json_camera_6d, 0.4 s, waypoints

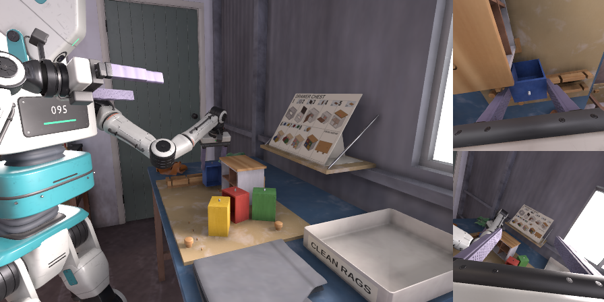R -204 -153 625, 67 -10 73, 72 -14 -68, 128. L -66 69 1208, -11 85 52, -94 8 -33, 80. Base. Camera 448, 0 -98 -22
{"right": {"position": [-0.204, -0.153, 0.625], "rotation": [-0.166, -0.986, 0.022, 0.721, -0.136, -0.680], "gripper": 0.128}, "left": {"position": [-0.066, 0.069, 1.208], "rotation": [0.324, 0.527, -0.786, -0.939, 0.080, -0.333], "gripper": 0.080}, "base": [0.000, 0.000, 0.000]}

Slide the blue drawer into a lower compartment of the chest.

{"right": {"position": [-0.204, -0.153, 0.624], "rotation": [-0.166, -0.986, 0.022, 0.721, -0.137, -0.680], "gripper": 0.128}, "left": {"position": [-0.066, 0.023, 1.198], "rotation": [0.330, 0.532, -0.780, -0.937, 0.081, -0.341], "gripper": 0.071}, "base": [0.000, 0.000, 0.000]}
